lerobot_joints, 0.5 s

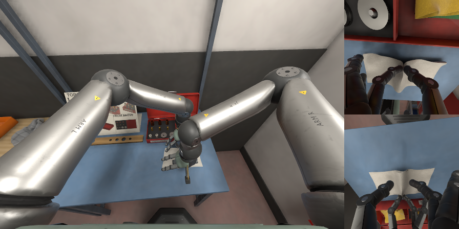R joints 100 16 -113 131 -71 -15 109, 368 -59 86, 17 1 -99, -6 100 0, 34, tips 0 -27 145, 23 103 129, 0 25 147, -23 103 129. L joints 100 -7 -127 78 -55 26 -89, 487 -54 40, -17 -1 -99, 7 -100 -1, 0, tips 0 13 146, 23 -87 140, 0 -4 147, -23 -87 140. Torso joints 791. Base. Head 0 45. Camera 137 -1 670, 70 0 -71, 0 -100 0
{"right_j1.pos": 99.8, "right_j2.pos": 15.8, "right_j3.pos": -113.5, "right_j4.pos": 130.9, "right_j5.pos": -71.3, "right_j6.pos": -15.3, "right_j7.pos": 108.9, "right_grip.pos": 27, "right_thumb_x.pos": 0.0, "right_thumb_y.pos": -26.7, "right_thumb_z.pos": 145.0, "right_index_x.pos": 23.0, "right_index_y.pos": 102.7, "right_index_z.pos": 129.1, "right_middle_x.pos": 0.0, "right_middle_y.pos": 24.8, "right_middle_z.pos": 146.6, "right_ring_x.pos": -23.0, "right_ring_y.pos": 102.7, "right_ring_z.pos": 128.9, "left_j1.pos": 99.6, "left_j2.pos": -6.7, "left_j3.pos": -126.7, "left_j4.pos": 77.9, "left_j5.pos": -54.5, "left_j6.pos": 26.3, "left_j7.pos": -89.3, "left_grip.pos": 0, "left_thumb_x.pos": 0.0, "left_thumb_y.pos": 13.1, "left_thumb_z.pos": 145.8, "left_index_x.pos": 23.0, "left_index_y.pos": -86.6, "left_index_z.pos": 140.3, "left_middle_x.pos": 0.0, "left_middle_y.pos": -4.4, "left_middle_z.pos": 147.5, "left_ring_x.pos": -23.0, "left_ring_y.pos": -87.3, "left_ring_z.pos": 140.4, "t1.pos": 790.6, "forward.pos": 0.0, "left.pos": 0.0, "turn_left.pos": 0.0, "pan.pos": 0.0, "tilt.pos": 45.0}

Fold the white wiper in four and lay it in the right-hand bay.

{"right_j1.pos": 99.8, "right_j2.pos": 15.8, "right_j3.pos": -113.5, "right_j4.pos": 130.9, "right_j5.pos": -71.3, "right_j6.pos": -15.4, "right_j7.pos": 108.9, "right_grip.pos": 27, "right_thumb_x.pos": 0.0, "right_thumb_y.pos": -26.9, "right_thumb_z.pos": 144.9, "right_index_x.pos": 23.0, "right_index_y.pos": 102.7, "right_index_z.pos": 129.3, "right_middle_x.pos": 0.0, "right_middle_y.pos": 24.9, "right_middle_z.pos": 146.6, "right_ring_x.pos": -23.0, "right_ring_y.pos": 103.0, "right_ring_z.pos": 128.7, "left_j1.pos": 100.3, "left_j2.pos": -7.2, "left_j3.pos": -127.2, "left_j4.pos": 75.7, "left_j5.pos": -55.0, "left_j6.pos": 28.3, "left_j7.pos": -90.9, "left_grip.pos": 0, "left_thumb_x.pos": 0.0, "left_thumb_y.pos": 6.3, "left_thumb_z.pos": 143.4, "left_index_x.pos": 23.0, "left_index_y.pos": -87.8, "left_index_z.pos": 140.2, "left_middle_x.pos": 0.0, "left_middle_y.pos": 4.1, "left_middle_z.pos": 144.0, "left_ring_x.pos": -23.0, "left_ring_y.pos": -87.6, "left_ring_z.pos": 140.4, "t1.pos": 790.6, "forward.pos": -0.1, "left.pos": 0.0, "turn_left.pos": 0.0, "pan.pos": 0.0, "tilt.pos": 45.0}
